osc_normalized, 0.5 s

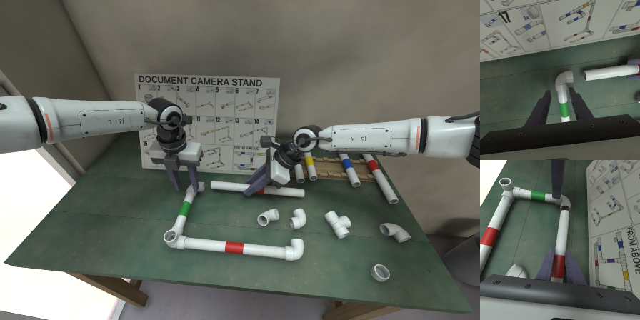R 529 -111 35, 15 52 -84, 96 -28 0, 26. L 552 87 59, 0 0 -100, -27 -96 0, 46. Base. Head -10 44. Camera 151 -14 538, 71 -12 -69, -17 -98 0

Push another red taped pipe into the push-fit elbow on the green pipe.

[0.000, 0.000, 0.000, 0.000, 0.000, 0.000, 1.00, -0.004, -0.012, -0.112, 0.000, 0.000, 0.000, 0.28, 0.000, 0.000, 0.000, 0.000, 0.000]
